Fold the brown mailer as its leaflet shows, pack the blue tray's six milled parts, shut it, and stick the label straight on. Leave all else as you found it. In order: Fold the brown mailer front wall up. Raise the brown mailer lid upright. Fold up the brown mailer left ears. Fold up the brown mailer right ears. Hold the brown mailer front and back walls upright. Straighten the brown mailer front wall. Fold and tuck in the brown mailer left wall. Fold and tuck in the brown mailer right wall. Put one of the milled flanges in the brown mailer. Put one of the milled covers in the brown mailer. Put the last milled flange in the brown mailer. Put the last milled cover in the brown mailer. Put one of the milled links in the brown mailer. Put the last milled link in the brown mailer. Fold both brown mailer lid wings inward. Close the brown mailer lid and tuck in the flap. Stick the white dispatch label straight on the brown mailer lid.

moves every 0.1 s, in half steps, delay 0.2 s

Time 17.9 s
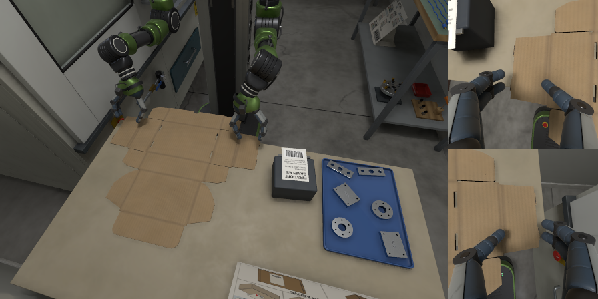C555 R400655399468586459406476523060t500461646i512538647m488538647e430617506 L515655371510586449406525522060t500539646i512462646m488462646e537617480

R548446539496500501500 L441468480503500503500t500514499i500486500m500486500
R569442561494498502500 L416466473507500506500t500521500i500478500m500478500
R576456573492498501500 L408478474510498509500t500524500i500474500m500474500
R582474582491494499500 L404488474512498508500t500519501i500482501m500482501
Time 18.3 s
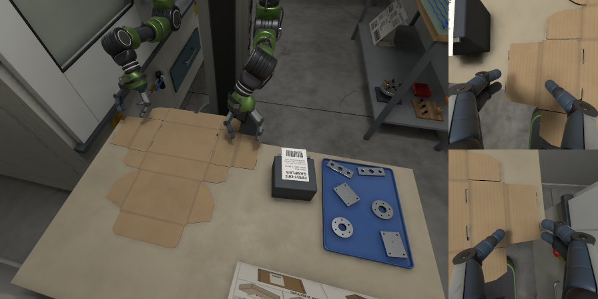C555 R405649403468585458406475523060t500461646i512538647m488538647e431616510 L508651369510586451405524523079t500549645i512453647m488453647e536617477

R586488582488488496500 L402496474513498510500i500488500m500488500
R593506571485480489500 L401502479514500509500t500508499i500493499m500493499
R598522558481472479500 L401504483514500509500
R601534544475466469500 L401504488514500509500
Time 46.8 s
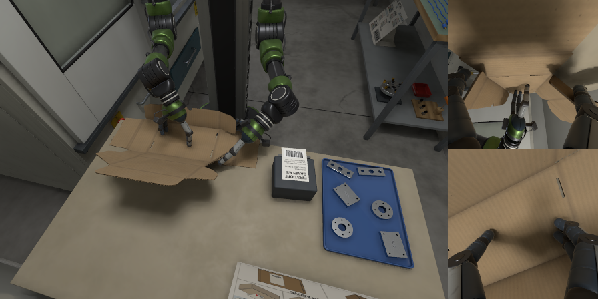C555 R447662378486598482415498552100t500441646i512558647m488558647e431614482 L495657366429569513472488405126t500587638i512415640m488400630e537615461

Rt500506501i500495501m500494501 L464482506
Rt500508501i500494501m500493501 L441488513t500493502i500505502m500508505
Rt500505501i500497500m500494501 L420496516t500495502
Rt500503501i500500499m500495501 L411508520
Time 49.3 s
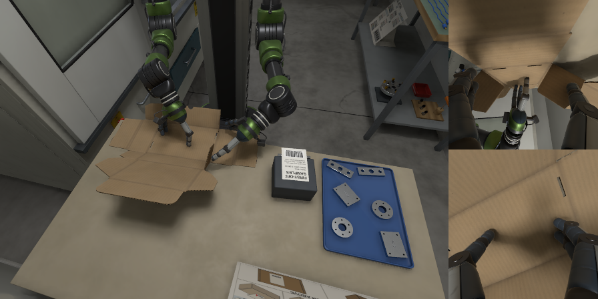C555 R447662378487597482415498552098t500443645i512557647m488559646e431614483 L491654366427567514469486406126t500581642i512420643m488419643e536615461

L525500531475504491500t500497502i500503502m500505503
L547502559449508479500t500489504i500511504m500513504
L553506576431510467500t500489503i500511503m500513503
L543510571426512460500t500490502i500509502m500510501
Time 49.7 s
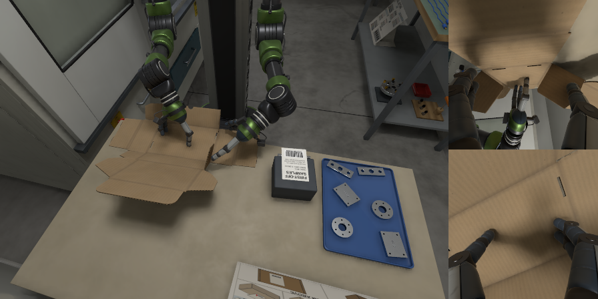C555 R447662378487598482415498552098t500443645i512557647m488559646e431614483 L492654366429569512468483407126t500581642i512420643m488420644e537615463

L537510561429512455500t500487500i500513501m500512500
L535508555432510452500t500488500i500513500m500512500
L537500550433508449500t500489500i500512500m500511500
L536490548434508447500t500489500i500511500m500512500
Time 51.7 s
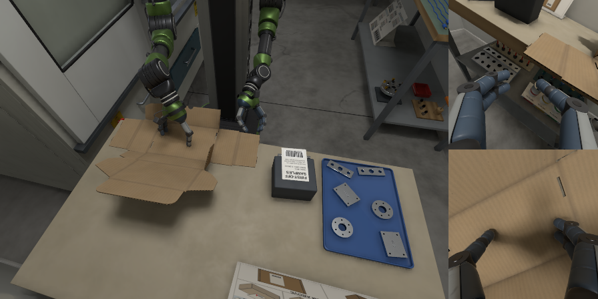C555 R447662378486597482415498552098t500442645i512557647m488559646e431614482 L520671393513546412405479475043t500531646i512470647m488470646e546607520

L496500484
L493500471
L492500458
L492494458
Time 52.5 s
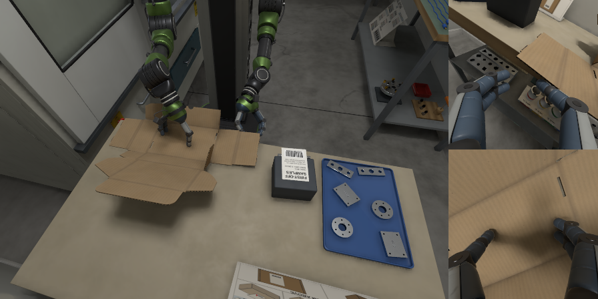C555 R447662378486597482415498553099t500442645i512557647m488559646e431614482 L518667386511546412406476476043t500530646i512470647m488470646e544609515

L473420498501506536500
L465424499506512536500t500502500
L456430498511520532500
L452436498512526525500t500503500
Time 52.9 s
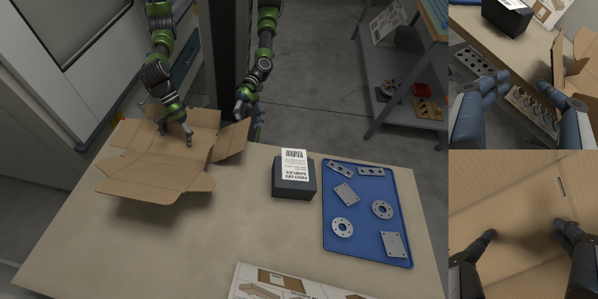C555 R447662378486597482415497553099t500442645i512557647m488558646e432614482 L514655386501547412411460478043t500529645i512470647m488470646e543607518

L445446498514532518500
L442456495515534511500t500504501
L437468493516536507500
L436478491514536503500
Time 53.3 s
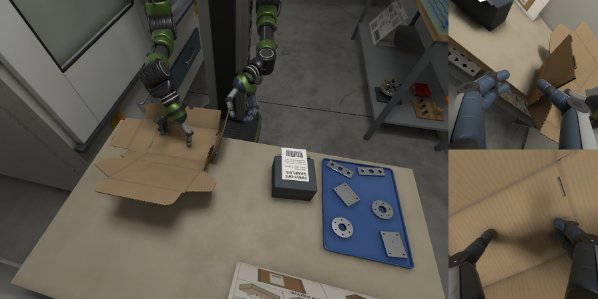C555 R447662378486597482415497553099t500442645i512557647m488558646e432614482 L504644386477553419415448490044t500531645i512470647m488470646e540608517

L454488492509526501500
L480494497504512500500
L514506503497492499500t500501500
L541516505491476499500
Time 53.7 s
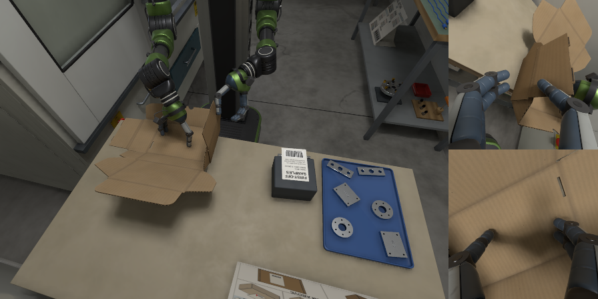C555 R447662378486597482415497553099t500442645i512557647m488558646e432614482 L495641384463558427415447501045t500532646i512470647m488470646e540611511

L555524508488468496500
L559528509487466494500t500500499
L557538508487468488500t500499499
L553548503486470482500
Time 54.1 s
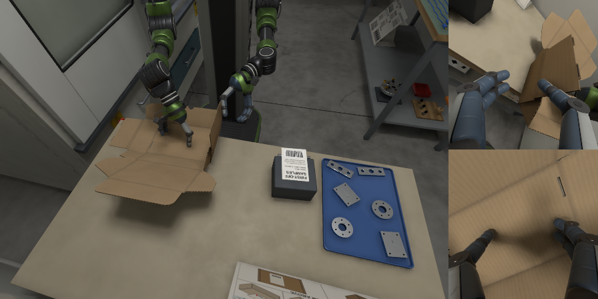C555 R447662378486597482415497553099t500442645i512557647m488558646e432614482 L504644385477553419415448490046t500533646i512470647m488470646e540609517

L549558500486472475500
L545556499488476475500
L530540501493484481500
L513520501496492491500t500499501
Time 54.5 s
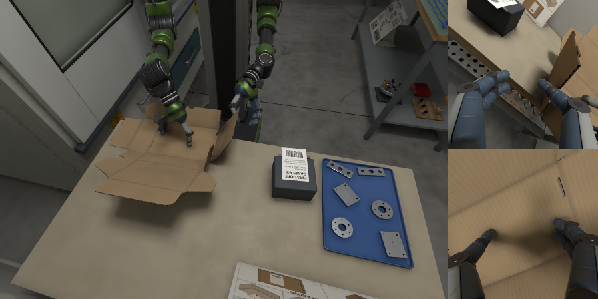C555 R447662378486597482415497553099t500442645i512557647m488558646e432614482 L514653385498547412412458479045t500532645i512470647m488470646e542607519

hold
hold
hold
R491480510501500497500t500499501i500501500m500500501 L506486543502500499500t500505500i500496500m500496500
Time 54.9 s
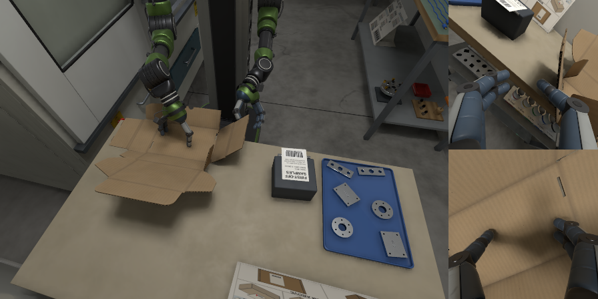C555 R447662378486597482415497553099t500442645i512557647m488558646e432614482 L515656385503546411411461477044t500531646i512470647m488470646e543607518

R482446514502504495500t500488499i500512498m500511499 L508470581504502499500t500513500i500488500m500488500
R468416517503510490500t500470491i500529492m500531491 L491438587504504499500t500520500i500480500m500480500
R459408522504518483500t500460482i500540483m500537485 L467414563502506499500t500523500i500477500m500476500
R450422526507530474500i500530486m500528486 L437410520500514504500
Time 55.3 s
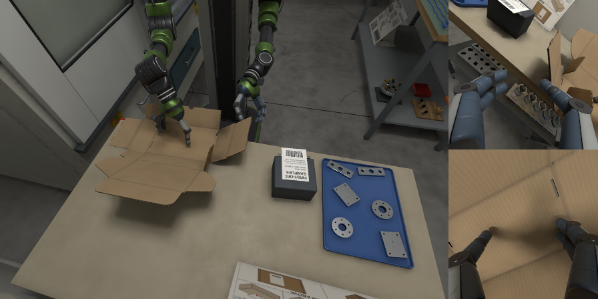C555 R446657379488598484416499554113t500434645i512564646m488565646e431614483 L516653393503548412411462477059t500539646i512462647m488463647e544604524

R442438523510540466500t500484489i500519489m500517489 L416420488499522509500t500509499
R441460519512546459500 L398436469501530513500
R443476514513548456500 L387450465503536512500
R448490510510550455500 L380464468510542509500i500499500
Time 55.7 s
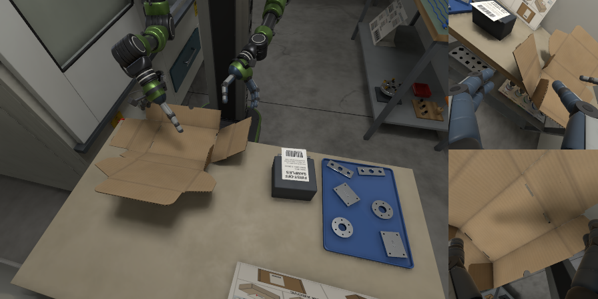C555 R436643384505599489432512572126t500399628i512602629m488601630e427614485 L502637396490548413410458488099t500559646i512443647m488442647e556602526

R451494506510548453500 L378472469517546504500
R450496505508548454500 L379486466528548495500
R449496501508548454500 L386500461540548482500
R444498500510548453500 L415510454554538468500
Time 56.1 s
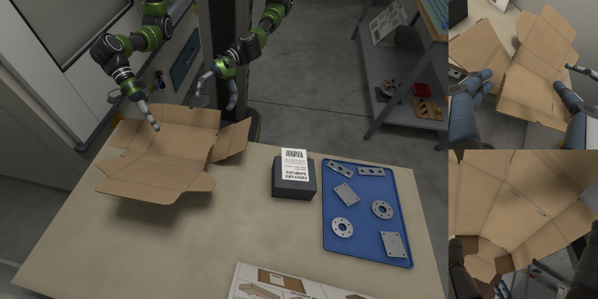C555 R427641385531594490462523590126t500399628i512603629m488601629e424615487 L479631390466555423411456508100t500559645i512442647m488442647e551610510

R438498501509546451500 L450514449562522456500
R428498503510546453500 L489508446566500448500
R420504506512542459500 L512500448564482445500
R419522508520530475500 L510504455556468450500
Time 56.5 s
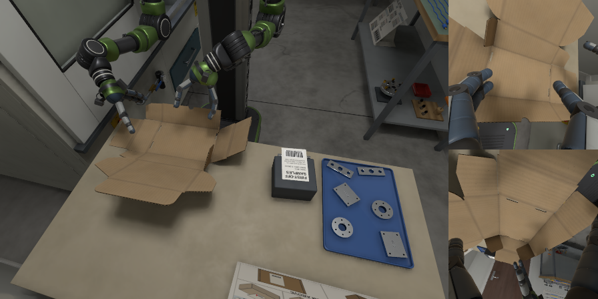C555 R416641385554582482497523597126t500399628i512603629m488601629e422615489 L468635382472584453404474511100t500559645i512442647m488442647e537617480

R424544509526514490500 L494518462544464459500
R444566499529500497500 L469554476526474475500
R462580485526494496500 L454586486512488487500
R487590479522492491500 L461612498
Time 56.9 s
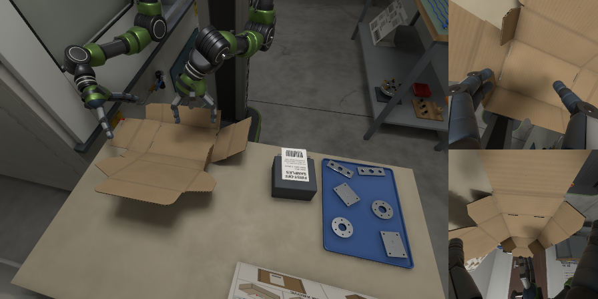C555 R403648386561578486512509599126t500399628i512603629m488601629e416613484 L467639375503597477401501488100t500559645i512442647m488442647e525614459

R503588480519492488500 L475618503
R510562487512496491500 L490604506
R507528495505498496500 L498578505
L501544504
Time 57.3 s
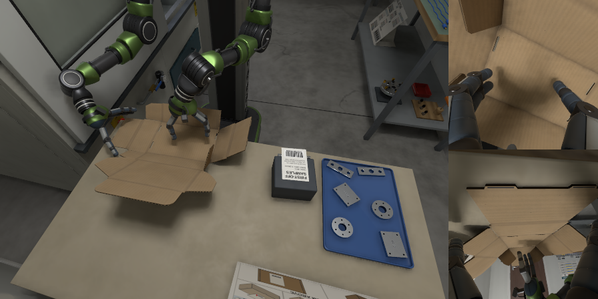C555 R402663382567574498507496600126t500399628i512603629m488601629e410609474 L462659374506598479401504487100t500559645i512442647m488442647e524614460

hold
hold
hold
hold
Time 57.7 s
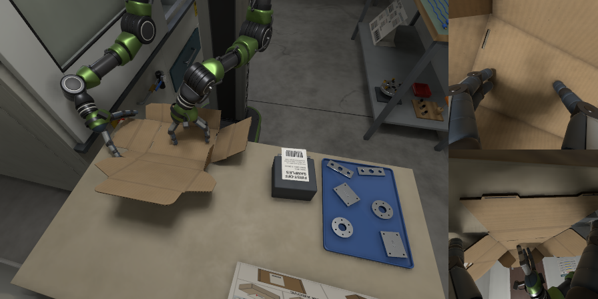C555 R402664383568574499507496600126t500399628i512603629m488601629e410609474 L461662374505597478401503487100t500559645i512442647m488442646e524614460

hold
Lt500501501m500501501
R500498500
hold
R499500498 Lm500501501
hold
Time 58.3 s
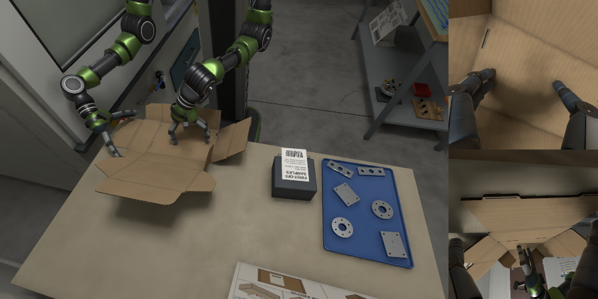C555 R402664382567574499507496600126t500399628i512603629m488601629e410609474 L461662374505598478401502487100t500559646i512442647m488442646e524614460

hold
hold
R516502498500500496500 Lt500501500
R528504495501498491500 Lm500501502
R531506503496498491500
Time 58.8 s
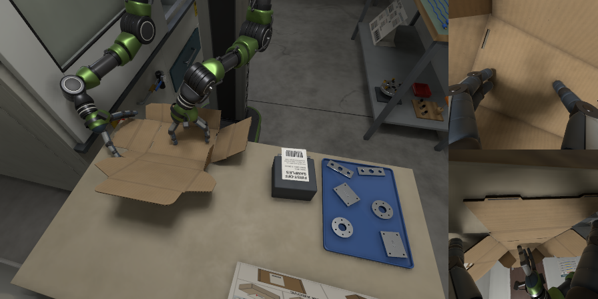C555 R402664382567574499507496600126t500399628i512603629m488601629e410609473 L461662374505598478401502487100t500559646i512442647m488442646e524614460

R525504514491498493500
R518504525486498497500 Lm500501501
R514502529483500500500t500498498
R515502528481502501500
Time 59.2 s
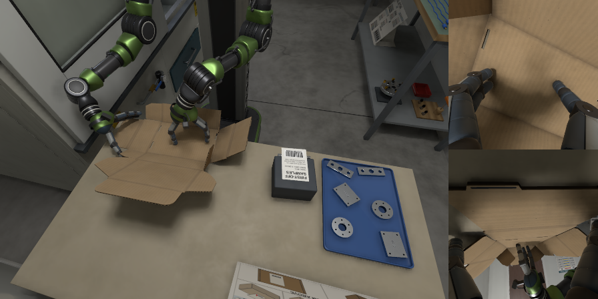C555 R406665383571570497506499600126t500398628i512603629m488601629e412610476 L461662374505598479401503487100t500559646i512442647m488442647e524614460

R517502526481504501500t500498498 Lt500502499m500501500
R519500516486510501500
R523500508492514501500t500497498
R518500502496512500500
